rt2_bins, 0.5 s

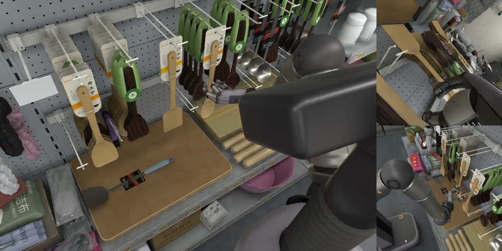R 564 -224 421, 100 -1 0, 1 100 0, 34, tips 12 16 105, 20 63 105, 6 63 105, -9 34 55. Camera 36 216 1014, 54 -36 -76, -53 -85 2

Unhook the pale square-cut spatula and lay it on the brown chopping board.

0 138 195 119 128 128 129 150 128 128 128 128 128 128 128 128 128 128 128 128
